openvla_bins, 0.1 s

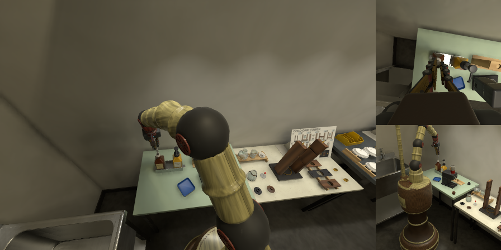R -207 128 849, -5 58 82, 95 -22 22, 8. Base. Camera 1745, 0 -74 -67

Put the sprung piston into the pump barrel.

127 131 131 128 128 128 0 128 128 128
